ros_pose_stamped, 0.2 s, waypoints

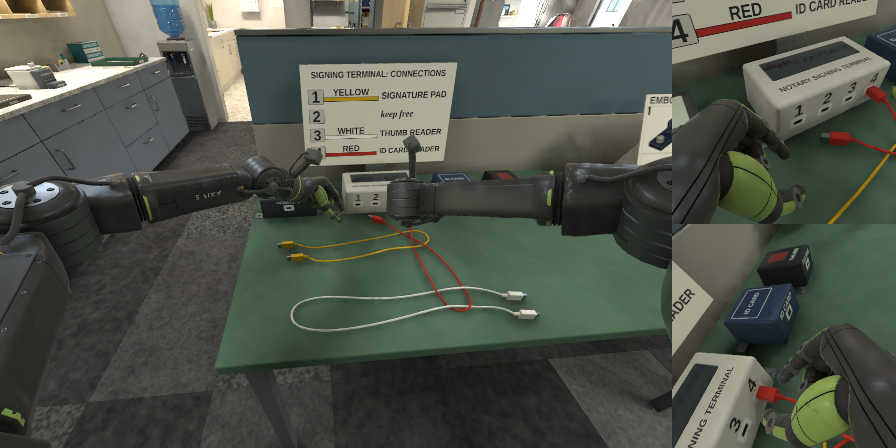R 675 -132 86, 78 23 -59, 20 -97 -11, 16, tips 15 25 124, 15 69 125, 6 43 74, -10 40 66, -21 39 59. L 637 51 60, -3 -61 -79, -100 6 -1, 16, tips 15 -25 125, 15 -69 126, 7 -44 74, -10 -40 66, -22 -39 60. Base. Head 5 39. Camera 109 8 452, 77 7 -63, 9 -100 0
right_pose: {position: {x: 0.6751, y: -0.1324, z: 0.0861}, orientation: {x: -0.888, y: -0.066, z: -0.445, w: 0.095}}
right_gripper: {position: 0.0160}
right_thumb: {thumb_x: 0.0149, thumb_y: 0.0248, thumb_z: 0.1244}
right_index: {index_x: 0.0150, index_y: 0.0687, index_z: 0.1252}
right_middle: {middle_x: 0.0063, middle_y: 0.0430, middle_z: 0.0737}
right_ring: {ring_x: -0.0101, ring_y: 0.0405, ring_z: 0.0660}
right_little: {little_x: -0.0215, little_y: 0.0393, little_z: 0.0592}
left_pose: {position: {x: 0.6366, y: 0.0505, z: 0.0597}, orientation: {x: 0.648, y: -0.691, z: 0.224, w: 0.231}}
left_gripper: {position: 0.0158}
left_thumb: {thumb_x: 0.0155, thumb_y: -0.0253, thumb_z: 0.1247}
left_index: {index_x: 0.0152, index_y: -0.0688, index_z: 0.1256}
left_middle: {middle_x: 0.0066, middle_y: -0.0436, middle_z: 0.0738}
left_ring: {ring_x: -0.0099, ring_y: -0.0401, ring_z: 0.0659}
left_little: {little_x: -0.0215, little_y: -0.0391, little_z: 0.0595}
base: {forward: 0.0000, left: 0.0000, turn_left: 0.000}
head: {pan: 0.093, tilt: 0.681}

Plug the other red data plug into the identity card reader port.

right_pose: {position: {x: 0.6705, y: -0.1269, z: 0.0858}, orientation: {x: -0.876, y: -0.211, z: -0.417, w: 0.120}}
right_gripper: {position: 0.0162}
right_thumb: {thumb_x: 0.0154, thumb_y: 0.0241, thumb_z: 0.1243}
right_index: {index_x: 0.0151, index_y: 0.0691, index_z: 0.1252}
right_middle: {middle_x: 0.0067, middle_y: 0.0425, middle_z: 0.0730}
right_ring: {ring_x: -0.0102, ring_y: 0.0404, ring_z: 0.0657}
right_little: {little_x: -0.0209, little_y: 0.0396, little_z: 0.0583}
left_pose: {position: {x: 0.6374, y: 0.0511, z: 0.0579}, orientation: {x: 0.650, y: -0.689, z: 0.222, w: 0.230}}
left_gripper: {position: 0.0166}
left_thumb: {thumb_x: 0.0156, thumb_y: -0.0247, thumb_z: 0.1246}
left_index: {index_x: 0.0151, index_y: -0.0693, index_z: 0.1256}
left_middle: {middle_x: 0.0066, middle_y: -0.0435, middle_z: 0.0738}
left_ring: {ring_x: -0.0100, ring_y: -0.0400, ring_z: 0.0658}
left_little: {little_x: -0.0213, little_y: -0.0391, little_z: 0.0596}
base: {forward: -0.0001, left: -0.0001, turn_left: 0.000}
head: {pan: 0.080, tilt: 0.684}
